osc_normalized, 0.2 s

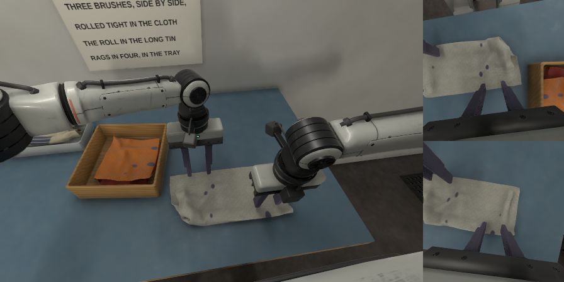R 314 -190 49, 8 0 -100, -4 -100 0, 43. L 439 -28 43, -12 1 -99, 4 100 0, 44. Base. Head -10 50. Camera 146 -14 520, 63 -11 -76, -18 -98 0

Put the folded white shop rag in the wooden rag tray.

[-0.033, 0.117, -0.005, -0.005, -0.027, -0.001, 0.34, 0.003, -0.095, -0.005, 0.004, 0.026, 0.000, 0.31, 0.000, 0.000, 0.000, 0.000, 0.000]
